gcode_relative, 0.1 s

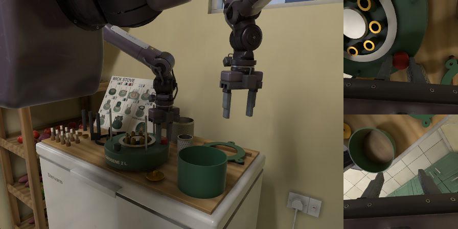R 456 -325 243, 0 0 -100, 74 -68 0, 69. L 515 -47 91, 0 0 -100, 85 -53 0, 33. Base. Camera -220 -451 407, 86 44 -25, 46 -89 2

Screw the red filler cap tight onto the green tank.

T2 G91 G1 X0.0 Y0.0 Z0.0 A0.0 B0.0 C0.0 S46.5
